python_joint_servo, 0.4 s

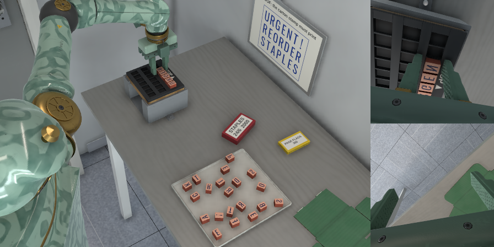R joints 122 48 -101 107 -110 112 -159, 467 -227 262, 0 0 -100, 0 100 0, 110. L joints 64 105 -78 76 129 -83 -63, 265 710 107, 1 -1 -100, 84 54 1, 31. Torso joints 291. Base. Camera 365 -373 1066, -1 66 -75, 100 2 0
right.servo_j([2.128, 0.845, -1.757, 1.874, -1.927, 1.957, -2.772])
right.gripper.move(0.110)
left.servo_j([1.108, 1.827, -1.359, 1.332, 2.251, -1.449, -1.104])
left.gripper.move(0.031)
torso.move(0.291)
base.move(0.000, 0.000, 0.000)

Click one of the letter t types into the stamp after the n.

left.servo_j([1.108, 1.834, -1.341, 1.337, 2.255, -1.470, -1.093])
left.gripper.move(0.036)
